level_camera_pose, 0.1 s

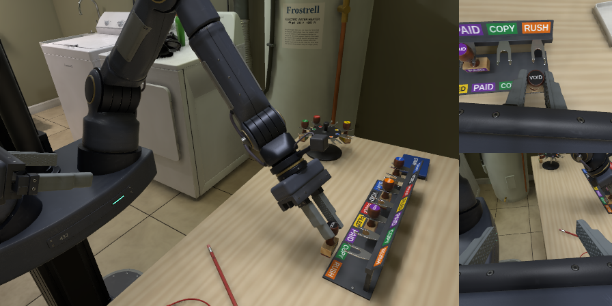R -271 245 408, 59 45 67, 77 -5 -64, 110. L 162 418 434, 51 70 -51, -71 0 -70, 22. Camera 512, -3 49 87, 100 6 0
R432561352559545567577495436110 L541604359551570449429500430022

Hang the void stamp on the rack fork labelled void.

L545605368551570449429500430000
